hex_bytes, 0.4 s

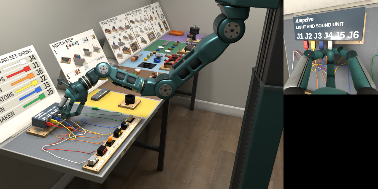R -277 629 1203, -39 91 -10, 72 37 59, 5, tips 0 -10 150, 12 7 153, 8 -5 136. Base. Camera 674, 2 39 92, 100 -6 0

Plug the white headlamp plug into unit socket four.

800800800800800800FAE800810821800800800800800800800800800
